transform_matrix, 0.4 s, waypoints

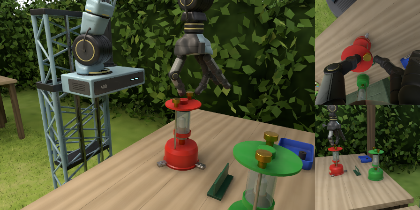R 565 -30 252, -1 0 -100, 61 79 0, 35, tips 0 -31 176, 30 122 159, 0 28 178, -30 122 160. Camera 876 -686 426, -53 79 -31, 83 56 0
matrix: -0.789 0.615 -0.011 0.565 0.615 0.789 0.005 -0.030 0.012 -0.003 -1.000 0.252; gripper: 0.035; thumb: 0.000 -0.031 0.176; index: 0.030 0.122 0.159; middle: 0.000 0.028 0.178; ring: -0.030 0.122 0.160

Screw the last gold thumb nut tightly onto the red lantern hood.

matrix: -0.999 -0.046 -0.011 0.564 -0.046 0.999 0.003 -0.030 0.011 0.004 -1.000 0.252; gripper: 0.036; index: 0.030 0.126 0.156; ring: -0.030 0.125 0.156
